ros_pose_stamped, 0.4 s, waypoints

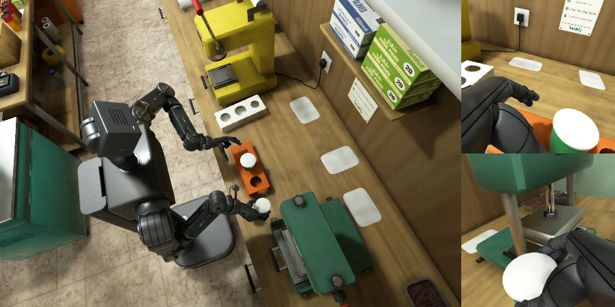R 425 -197 174, 70 23 -68, 32 -95 1, 53, tips 13 7 105, 20 73 106, 5 72 105, -8 35 47, -18 35 43. L 398 101 153, 43 -63 -64, -83 -56 0, 81, tips 12 10 103, 20 -88 105, 5 -89 105, -8 -34 55, -18 -33 49. Base. Camera 340 -456 1257, 3 45 -89, 94 -32 -12
right_pose: {position: {x: 0.4248, y: -0.1972, z: 0.1737}, orientation: {x: -0.905, y: -0.148, z: -0.394, w: 0.062}}
right_gripper: {position: 0.0527}
right_thumb: {thumb_x: 0.0131, thumb_y: 0.0074, thumb_z: 0.1049}
right_index: {index_x: 0.0195, index_y: 0.0731, index_z: 0.1055}
right_middle: {middle_x: 0.0051, middle_y: 0.0723, middle_z: 0.1054}
right_ring: {ring_x: -0.0081, ring_y: 0.0354, ring_z: 0.0471}
right_little: {little_x: -0.0183, little_y: 0.0351, little_z: 0.0425}
left_pose: {position: {x: 0.3977, y: 0.1006, z: 0.1532}, orientation: {x: 0.801, y: -0.424, z: 0.372, w: 0.198}}
left_gripper: {position: 0.0806}
left_thumb: {thumb_x: 0.0121, thumb_y: 0.0100, thumb_z: 0.1034}
left_index: {index_x: 0.0196, index_y: -0.0882, index_z: 0.1046}
left_middle: {middle_x: 0.0055, middle_y: -0.0892, middle_z: 0.1055}
left_ring: {ring_x: -0.0084, ring_y: -0.0337, ring_z: 0.0551}
left_little: {little_x: -0.0182, little_y: -0.0333, little_z: 0.0494}
base: {forward: 0.0000, left: 0.0000, turn_left: 0.000}

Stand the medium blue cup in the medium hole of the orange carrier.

right_pose: {position: {x: 0.4468, y: -0.0901, z: 0.1598}, orientation: {x: -0.834, y: -0.379, z: -0.364, w: 0.168}}
right_gripper: {position: 0.0380}
right_thumb: {thumb_x: 0.0136, thumb_y: 0.0231, thumb_z: 0.1037}
right_index: {index_x: 0.0196, index_y: 0.0647, index_z: 0.1055}
right_middle: {middle_x: 0.0051, middle_y: 0.0650, middle_z: 0.1045}
right_ring: {ring_x: -0.0082, ring_y: 0.0347, ring_z: 0.0478}
right_little: {little_x: -0.0181, little_y: 0.0351, little_z: 0.0425}
left_pose: {position: {x: 0.3973, y: 0.1006, z: 0.1531}, orientation: {x: 0.801, y: -0.425, z: 0.373, w: 0.198}}
left_thumb: {thumb_x: 0.0122, thumb_y: 0.0102, thumb_z: 0.1036}
left_index: {index_x: 0.0205, index_y: -0.0894, index_z: 0.1045}
left_middle: {middle_x: 0.0054, middle_y: -0.0894, middle_z: 0.1055}
left_ring: {ring_x: -0.0085, ring_y: -0.0345, ring_z: 0.0553}
left_little: {little_x: -0.0181, little_y: -0.0333, little_z: 0.0495}
base: {forward: -0.0002, left: -0.0002, turn_left: 0.000}
